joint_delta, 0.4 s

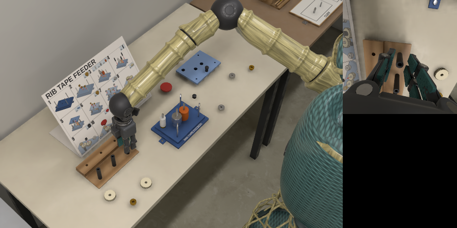R joints 115 1 55 83 -57 -63 -1, 757 183 69, 0 0 -100, -92 39 0, 32. Torso joints 570. Base. Camera 154 985 1486, 28 -56 -78, -89 -46 0

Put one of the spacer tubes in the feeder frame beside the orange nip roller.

R495501502500493500503500
